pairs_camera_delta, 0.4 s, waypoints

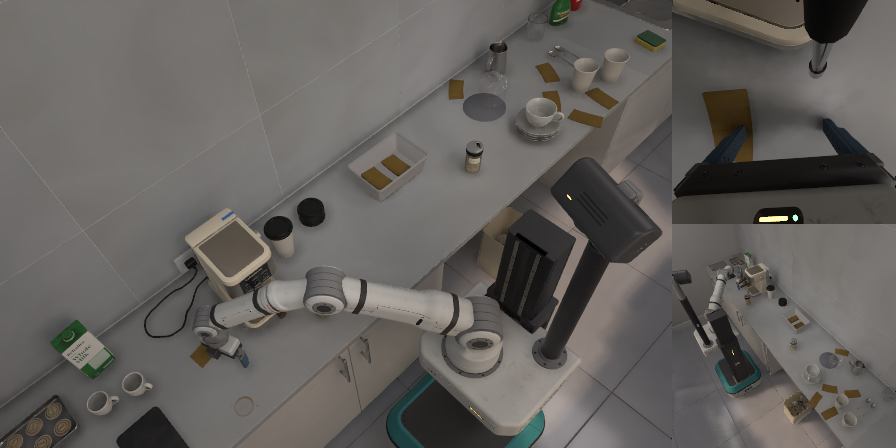R -319 391 1657, 10 59 80, 89 30 -33, 110. Base. Camera 1534, -11 -59 -80

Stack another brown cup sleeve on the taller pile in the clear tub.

position x=+34 y=+16 z=-15 rotation rx=-0.3 ry=+0.6 rz=-0.4 | base forward=+0 left=+0 turn_left=+0.0
